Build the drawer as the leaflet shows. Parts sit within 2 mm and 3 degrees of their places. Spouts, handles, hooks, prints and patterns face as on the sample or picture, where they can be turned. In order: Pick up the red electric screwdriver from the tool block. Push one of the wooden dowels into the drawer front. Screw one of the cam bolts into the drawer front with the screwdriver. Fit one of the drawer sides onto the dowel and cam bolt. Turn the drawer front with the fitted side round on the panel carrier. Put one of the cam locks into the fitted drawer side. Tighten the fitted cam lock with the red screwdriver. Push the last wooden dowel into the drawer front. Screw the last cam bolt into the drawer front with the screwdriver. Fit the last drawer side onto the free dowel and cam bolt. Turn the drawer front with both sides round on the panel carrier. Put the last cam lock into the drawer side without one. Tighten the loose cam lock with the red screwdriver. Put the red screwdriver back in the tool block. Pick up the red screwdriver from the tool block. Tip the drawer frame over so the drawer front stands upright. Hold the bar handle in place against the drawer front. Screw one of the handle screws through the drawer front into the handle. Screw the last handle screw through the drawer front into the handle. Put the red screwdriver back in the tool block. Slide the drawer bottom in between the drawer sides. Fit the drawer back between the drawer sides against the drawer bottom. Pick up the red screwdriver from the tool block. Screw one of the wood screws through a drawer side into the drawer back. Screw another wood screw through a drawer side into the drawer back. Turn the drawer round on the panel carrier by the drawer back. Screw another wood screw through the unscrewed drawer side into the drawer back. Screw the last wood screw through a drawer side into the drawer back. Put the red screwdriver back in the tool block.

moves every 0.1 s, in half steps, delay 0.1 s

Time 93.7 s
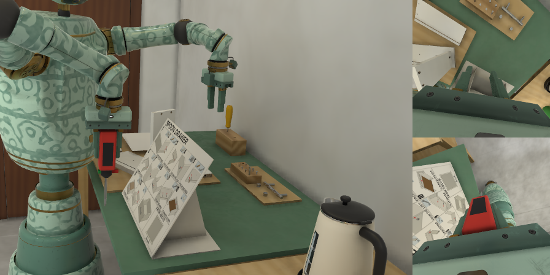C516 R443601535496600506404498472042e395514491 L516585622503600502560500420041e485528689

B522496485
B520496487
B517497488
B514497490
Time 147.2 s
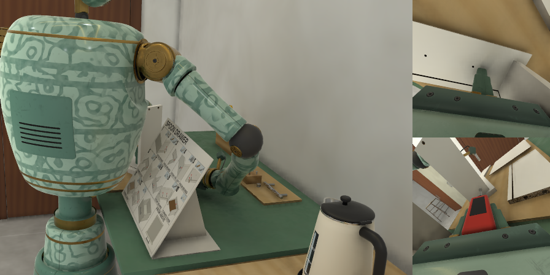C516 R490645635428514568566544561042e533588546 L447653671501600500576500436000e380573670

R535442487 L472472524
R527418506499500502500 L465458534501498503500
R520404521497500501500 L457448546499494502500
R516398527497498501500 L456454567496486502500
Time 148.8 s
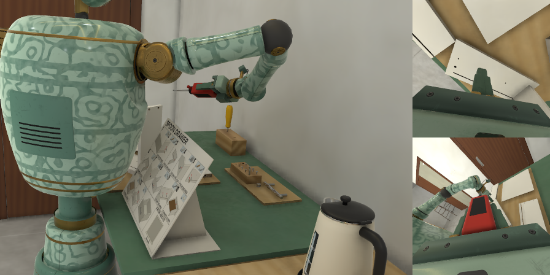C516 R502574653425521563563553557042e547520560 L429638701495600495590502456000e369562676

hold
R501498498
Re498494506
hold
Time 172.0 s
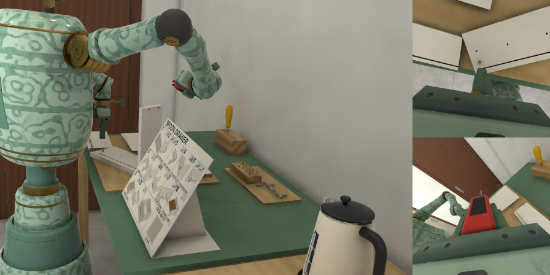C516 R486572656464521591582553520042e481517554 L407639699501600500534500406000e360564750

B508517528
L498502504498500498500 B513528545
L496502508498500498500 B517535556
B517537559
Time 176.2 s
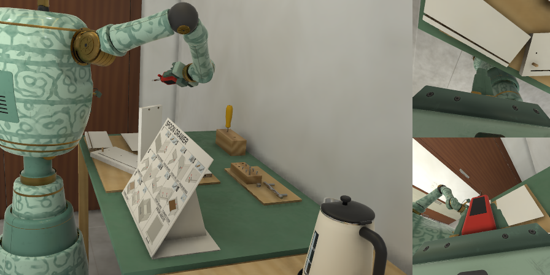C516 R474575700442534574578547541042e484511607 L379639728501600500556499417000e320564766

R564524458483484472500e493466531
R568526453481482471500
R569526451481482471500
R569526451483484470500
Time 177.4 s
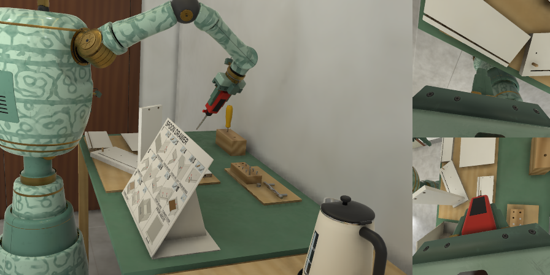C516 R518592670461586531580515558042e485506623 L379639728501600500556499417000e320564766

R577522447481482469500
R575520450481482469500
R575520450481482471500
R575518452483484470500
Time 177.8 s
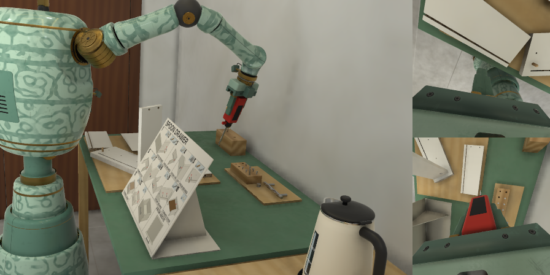C516 R534597659478596515575507566042e487509628 L379639728501600500556499417000e320564766

R572516454483484470500
R563512460483486472500
R552510468486488478500e505512517
R539506478489490483500
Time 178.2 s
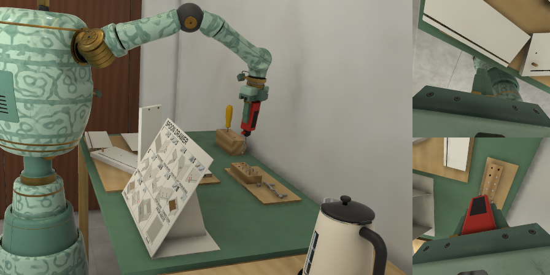C516 R549601650496600502568501573042e488513630 L379639728501600500556499417000e320564766

R528502483492492487500
R515500490
hold
hold
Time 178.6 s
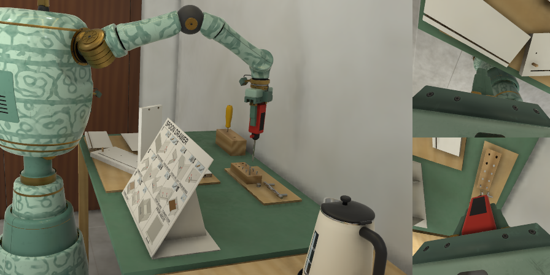C516 R554602647503600498565500576042e489515632 L379639728501600500556499417000e320564766

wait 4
R498494498
R496494499
hold
hold
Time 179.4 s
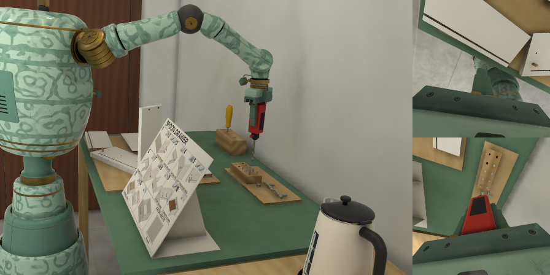C516 R553602647503600498565500576042e489514632 L379639728501600500556499417000e320564766

hold
R497508505
R491520509
R491524509
R495520507
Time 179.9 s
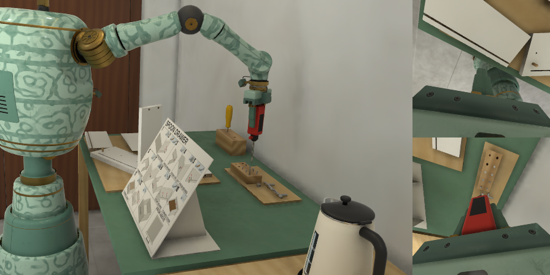C516 R553604648503600498565500576042e489515633 L379639728501600500556499417000e320564766

R496514503
R498510500
R498506498
R498504500
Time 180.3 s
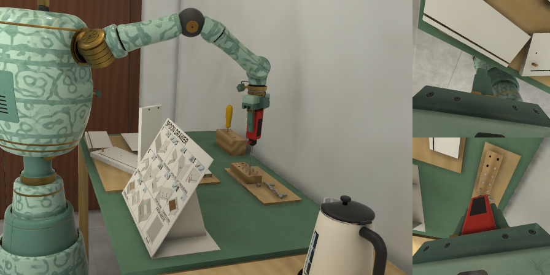C516 R552608649503600498565500576042e490517633 L379639728501600500556499417000e320564766

R500504500
R500506498
hold
hold
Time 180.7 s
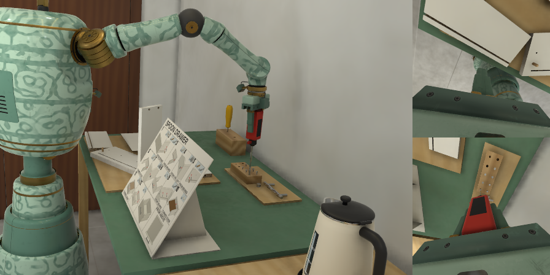C516 R552608649504600498565499576042e490518633 L379639728502600500556499417000e320564766

hold
hold
hold
R500486500
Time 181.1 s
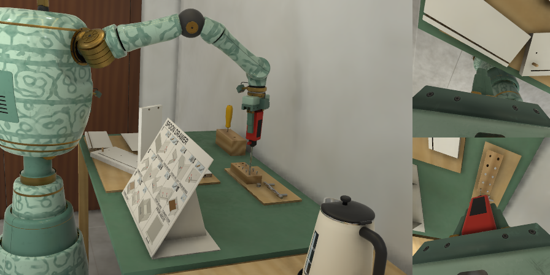C516 R552609649504600498565499576042e490518633 L379639728501600500556499417000e320564766

R500470500
R500454500
R498450498
R500450498
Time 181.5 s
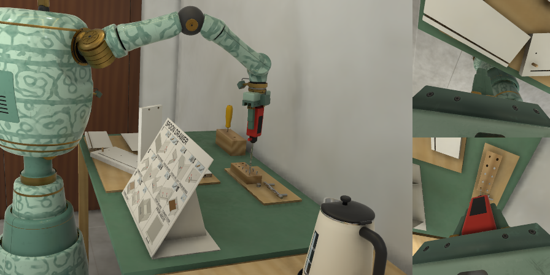C516 R552604649503600498565499576042e489515633 L379639728501600500556499417000e320564766

R505452495
R507458495
R505468495
R501482496
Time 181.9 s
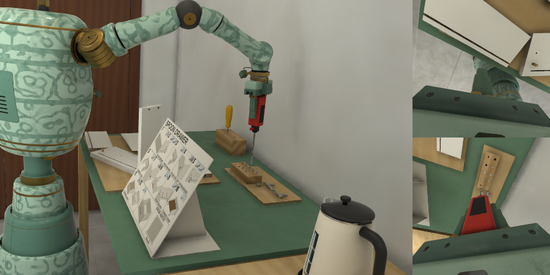C516 R553594648503600498565499576042e487510631 L379639728501600500556499417000e320564766

R500492498
hold
hold
hold
hold
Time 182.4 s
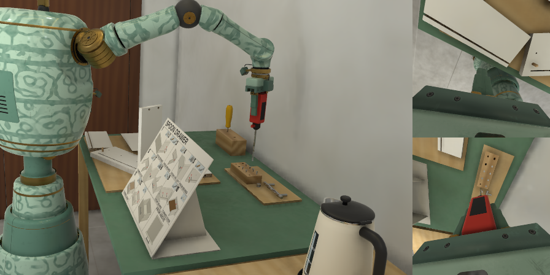C516 R554592648503600498565499576042e487510631 L379639728501600500556499417000e320564766

R495494507
R491492520500502502500e499496520
R486486537503504506500e495494533
R478480552504504510500e496496541
R474472565504506512500e493496546
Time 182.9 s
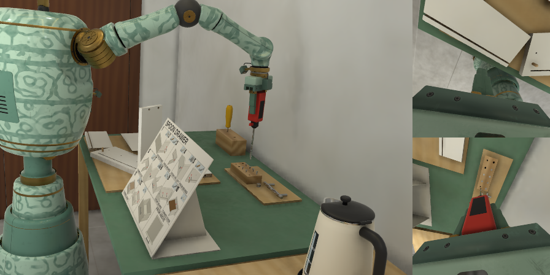C516 R552591653500600499566501575042e486509637 L379639728501600500556499417000e320564766

R471464573504510514500e492498550
R469458574506512515500e491500548
R467452574507512517500e493504544
R467448572509514519500e496510529
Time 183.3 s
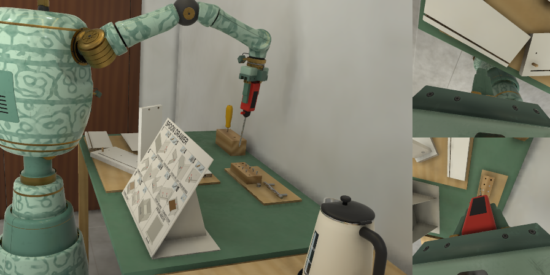C516 R546585667491600502570505571042e485509645 L379639728501600500556499417000e320564766

R465440572509518521500e502514514
R464432570512524522500e506516509
R462420571516530526500
R454400580523540533500
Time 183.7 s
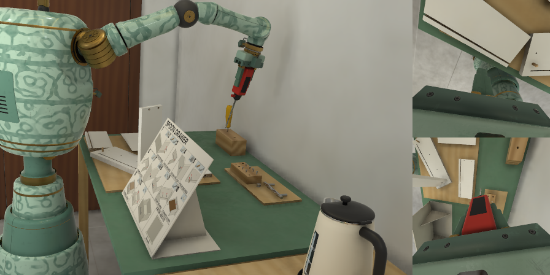C516 R538570685475596513579513560042e485512651 L379639728501600500556499417000e320564766

R447376589533554539500
R452372578538558539500
R458384555538554533500e476426447
R467400538537548527500e466422437
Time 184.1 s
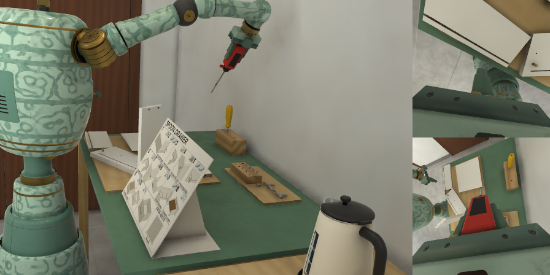C516 R529549701462583541591523535042e483508649 L379639728501600500556499417000e320564766

R472408531538546520500e461422431
R476412528539544518500e454428428
R475414522539544514500e450434427
R476412514540544512500e444440424
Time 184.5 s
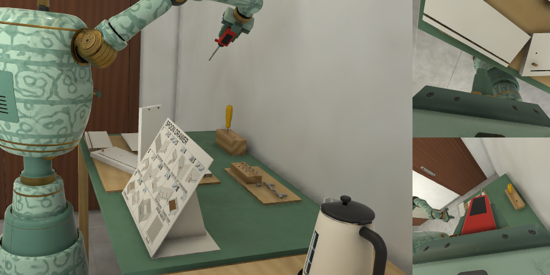C516 R523530708469561573594533512042e475492636 L379639728501600500556499417000e320564766

R477412508542542510500
R476412504543540505500
R474414500543538503500e448476415
R471418494540534500500e451484423
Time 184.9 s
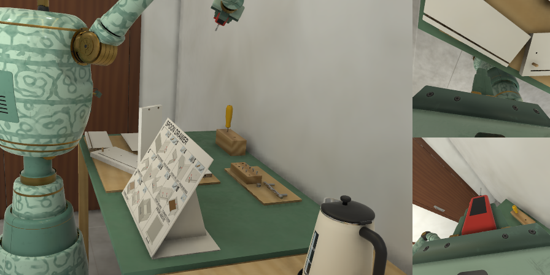C516 R518509711495530595592539492042e461480615 L379639728501600500556499417000e320564766

R470428491536528498500e458492436
R470436489532522497500e466496449
R472446486528516496500e473500458
R471448484526512496500e484510452
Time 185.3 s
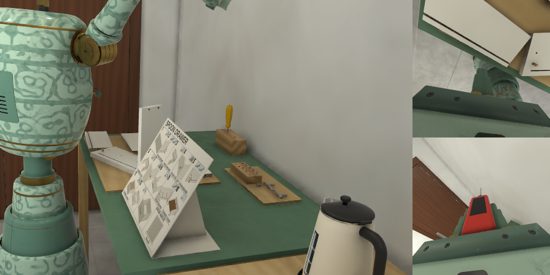C516 R512496710514507599590541485042e454479605 L379639728501600500556499417000e320564766

R469450485526510496500e501530441
R465456483524508496500e513542439
R467464485519504495500e514542449
R468470487515502496500e512534462
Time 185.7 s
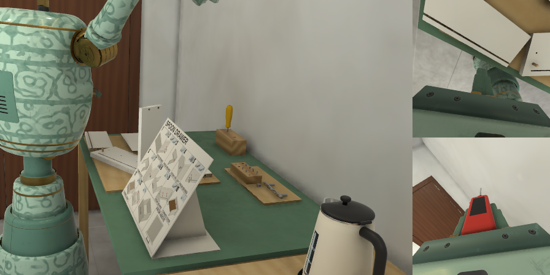C516 R506486706522489597590541484042e453484594 L379639728501600500556499417000e320564766

R470476489514500496500e508526470
R470476489514498496500e504520475
R470480489512498498500e501518480
R472484488510498498500e499516482
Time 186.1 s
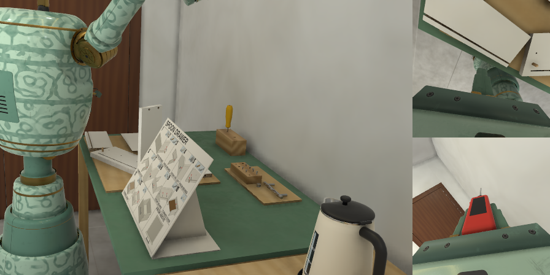C516 R499481704522478595591540488042e455490587 L379639728501600500556499417000e320564766

R474486490508498499500e499514484
R481488493508498497500e500510490
R487494496e501506494
Re502502498
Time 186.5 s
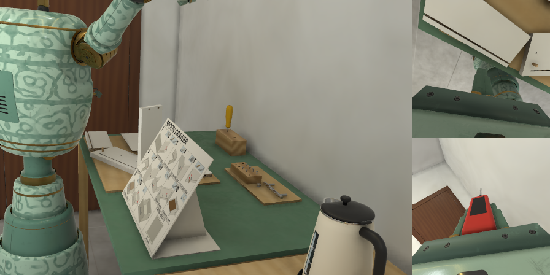C516 R494478701520472594592539492042e455493583 L379639728501600500556499417000e320564766

hold
hold
hold
hold
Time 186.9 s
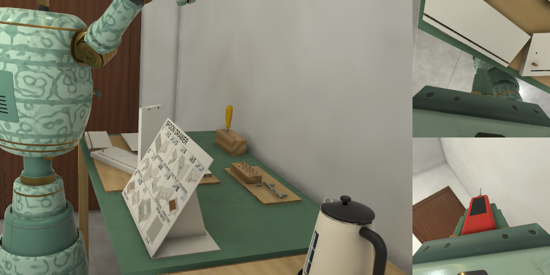C516 R494478701520472594592539492042e455493583 L379639728501600500556499417000e320564766

R502500500
R506508499498502500500e508510497
R512520498e515518494
R518534497496500503500e523526492
R522550499492500503500e529536491
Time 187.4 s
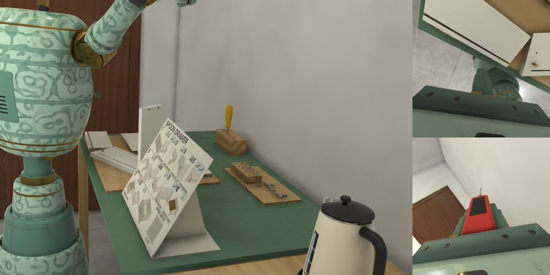C516 R495481701521473594592539491042e457495583 L379639728501600500556499417000e320564766

R524568500488500504500e537548492
R523592506484500502500e543558493
R515620516478496503500e548566498
R494652529471488507500e554576508
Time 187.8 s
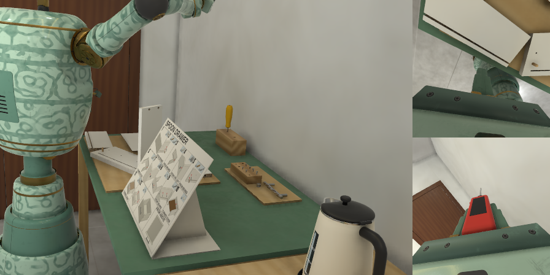C516 R501499702521484596591540487042e467509581 L379639728502600500556499417000e320564766

R458682545459478508500e554568522
R438660542459476507500e543550528
R445604527470484503500e533552519
R452566518478488501500e530566513
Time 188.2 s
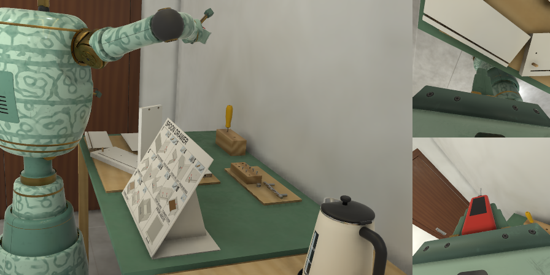C516 R494531710508509599590541489042e475519585 L379639728501600500556499417000e320564766

R438572520472482502500e536578521
R421586525466476501500e538578539
R410586522461472498500e538568551
R405580517459472496500
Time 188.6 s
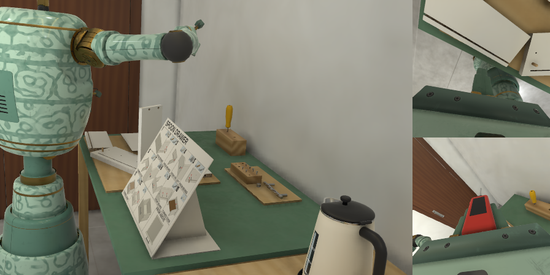C516 R481548714496529596591540492042e483534590 L379639728501600500556499417000e320564766

R404568509461470494500
R405566501460470492500e529554579
R406560496460468488500e526540587
R403558491457462484500e522534604
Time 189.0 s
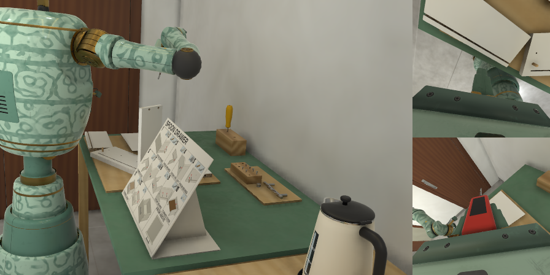C516 R459566717477560576594534502042e491549609 L379639728501600500556499417000e321564766

R400556483457458482500e516528613
R399554475456452479500e509518622
R402550469459446472500
R412544465463442469500
